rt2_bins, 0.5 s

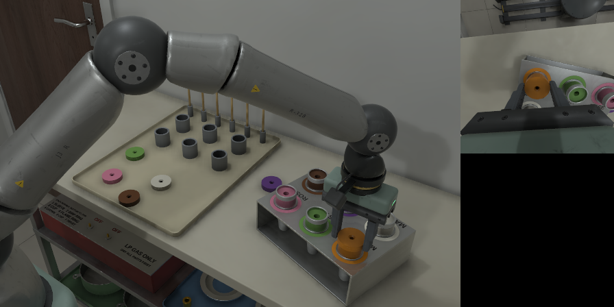R 469 -432 118, 0 0 -100, 0 100 0, 48. Base. Camera -154 -628 735, 66 49 -57, 58 -81 -2

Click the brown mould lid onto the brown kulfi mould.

0 128 130 152 127 129 128 102 128 128 128
